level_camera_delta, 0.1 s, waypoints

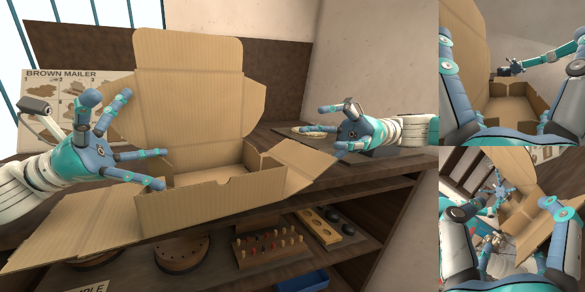R 219 101 329, -100 4 -7, 4 100 0, 101, tips 0 -56 123, 56 0 123, 0 59 123, -56 0 123. L -117 67 245, 90 -35 25, -5 -66 -75, 126, tips 0 94 108, 94 0 110, 0 -92 113, -91 0 113. Base. Head -5 21. Camera 203, 0 35 94, 100 0 0

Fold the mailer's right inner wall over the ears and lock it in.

R466462516500493505496t500500501i500500499m500496500r500500500 L496514501499499503500i500500499m500488482r487500481 B500500500 E500501
